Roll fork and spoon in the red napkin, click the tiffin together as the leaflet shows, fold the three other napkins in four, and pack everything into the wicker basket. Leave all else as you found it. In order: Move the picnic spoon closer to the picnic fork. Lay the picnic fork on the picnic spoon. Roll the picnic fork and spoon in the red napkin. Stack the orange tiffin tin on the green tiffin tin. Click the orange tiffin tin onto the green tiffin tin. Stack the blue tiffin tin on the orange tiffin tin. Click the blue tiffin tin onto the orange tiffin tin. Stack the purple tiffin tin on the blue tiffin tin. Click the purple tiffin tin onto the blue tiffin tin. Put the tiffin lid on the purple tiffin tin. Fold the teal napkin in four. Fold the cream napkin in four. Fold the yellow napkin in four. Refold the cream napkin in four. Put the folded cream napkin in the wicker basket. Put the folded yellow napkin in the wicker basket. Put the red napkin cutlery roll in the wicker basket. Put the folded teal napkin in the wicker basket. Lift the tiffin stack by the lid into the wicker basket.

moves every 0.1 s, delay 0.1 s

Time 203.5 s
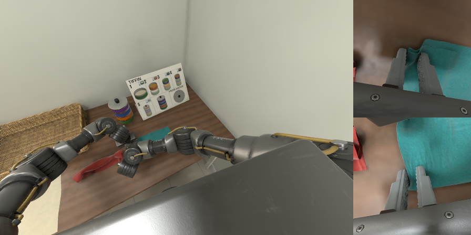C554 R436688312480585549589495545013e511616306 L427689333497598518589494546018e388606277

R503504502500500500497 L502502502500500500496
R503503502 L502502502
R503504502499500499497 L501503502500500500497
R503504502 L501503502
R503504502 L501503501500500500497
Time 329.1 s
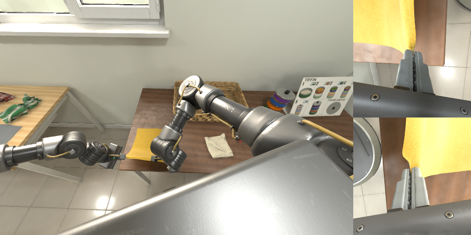C554 R490674302485595526482471594002e517580336 L425674307518595524470529409002e362578268

R500487501503510504500e473481489 L501487502503490496500
R500487501503510503500e475484489 L501487502503490496500
R501488502503510503500e479488489 L501488501502490496500
R501490502503510503500e480489489 L501489502502490497500
R501492503502510503500e490497493 L501492503502491497500
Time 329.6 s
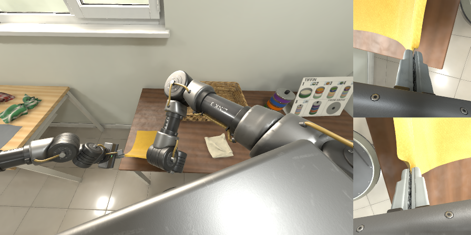C554 R490667303485592535503465594002e503571330 L425667308520592533492535407002e358576263

R502496507501508503500e501498503 L501497507500493496500
R502502513499505504500e515497512 L502502512498495496500
R501507520496502504500 L502506520496498497500
R501511524494500504500e563509535 L501510525495501497500
R502514525493498505500 L501513527493502496500
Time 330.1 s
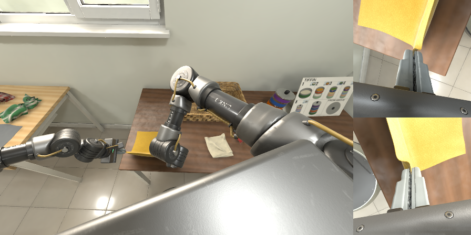C554 R491668310483592534513468594002e510570336 L426668314523592531501532405002e359576265

R502515525493497506500 L501514525492502496500
R501515524492498506500 L501515523492502496500
R500515524492498506500 L500516522492502496500
R500514524493497505500 L500515523493501497500
R500515525494497504500 L500515525494501499500e525502525
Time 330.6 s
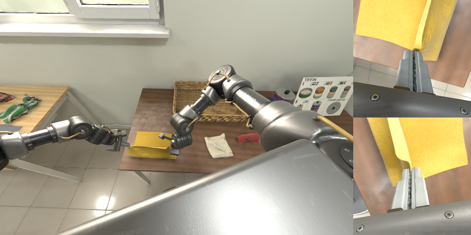C554 R491676323473594521512482598002e546577347 L426676327531594516499517402002e368579275

R500515526495498502500 L501515525495502500500e527503524
R501514524495499501500 L501514524496502501500
R501511519496499501500 L500511519497501501500
R500508513498499500500e503500500 L500508513498500501500
R500504507499499500500e499497501 L500504506499500500500
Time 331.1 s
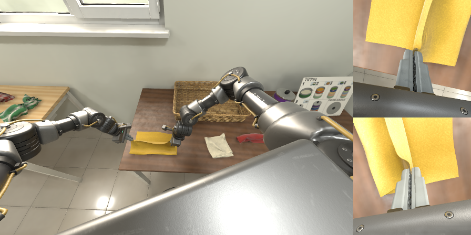C554 R491683335470595511510491599002e558579347 L426683339531595508496509400002e382582287

Re499500500
hold
hold
hold
hold
hold
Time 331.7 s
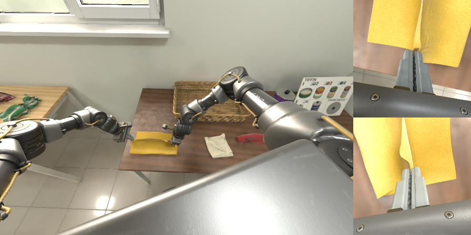C554 R491684336470595511509492599002e558578347 L426684341532595507496509400002e384582289

hold
R500500500 L500500501
R502501505499500500500 L502501506
R504503510497500500500 L504503511
R506506515496500501500e511503499 L506506516499501500500
R507508518495500501500e515509497 L508508520
R508510519495500501500 L508510521500501499500
